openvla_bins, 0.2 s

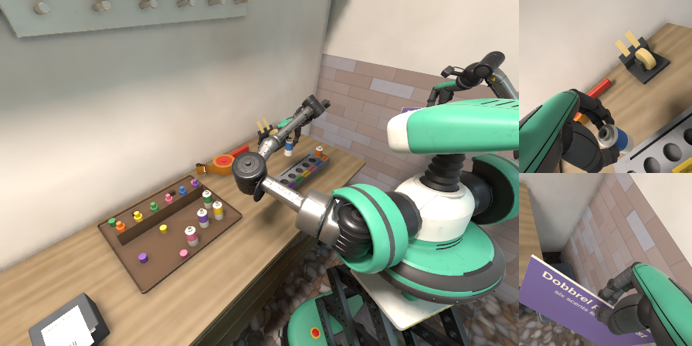R 675 -243 907, -1 77 63, -1 -63 77, 0, tips 16 39 124, 24 52 126, 6 53 125, -10 43 56, -22 42 51. L 125 -134 972, 1 75 66, 65 50 -57, 27, tips 14 -23 124, 24 -65 125, 6 -65 125, -10 -43 56, -22 -41 51. Base. Camera 717, 2 -77 -63

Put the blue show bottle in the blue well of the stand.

128 128 128 128 128 128 0 128 128 128 128 128 128 128 128 128 128 128 128 128 128 128 159 119 149 126 139 138 31 129 125 127 129 129 129 128 128 128 128 128 128 128 128 128 128 128 128
